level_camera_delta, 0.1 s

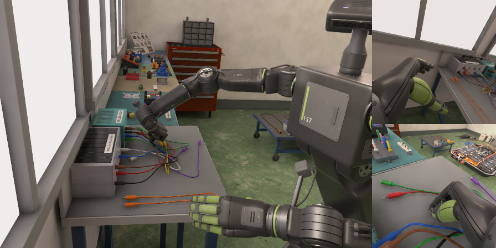R -120 586 1290, -28 89 35, 77 -1 64, 0, tips 15 42 123, 17 52 125, 7 44 66, -10 40 59, -21 40 53. L 98 411 571, -30 53 79, 95 23 21, 96, tips 15 12 123, 21 -106 124, 4 -106 125, -13 -107 122, -28 -104 102. Base. Camera 602, 2 36 93, 100 -6 0

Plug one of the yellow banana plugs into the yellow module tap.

R500500499500500500500t501502499i501498499m500500498r500501498l500500499 B500500500
